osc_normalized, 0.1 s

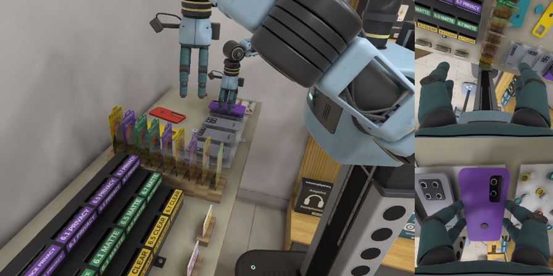R 294 -434 65, 1 0 -100, -29 -96 0, 65, tips 19 -40 130, 19 42 131, -19 41 131, -19 -40 131. L 428 20 336, 0 0 -100, 0 -100 0, 112, tips 19 66 131, 19 -66 131, -19 -66 131, -19 66 131. Base. Camera 417 627 568, -4 -85 -53, -100 1 7

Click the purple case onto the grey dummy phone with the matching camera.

[0.000, 0.000, 0.000, 0.000, 0.000, 0.000, 0.09, 0.000, 0.000, 0.000, 0.000, 0.000, 0.000, 0.000, 0.000, 0.000, 0.000, 0.000, 0.000, 0.000, 0.000, 0.000, 0.000, 0.000, 0.000, -1.00, 0.000, 0.000, 0.000, 0.000, 0.000, 0.000, 0.000, 0.000, 0.000, 0.000, 0.000, 0.000, 0.000, 0.000, 0.000]
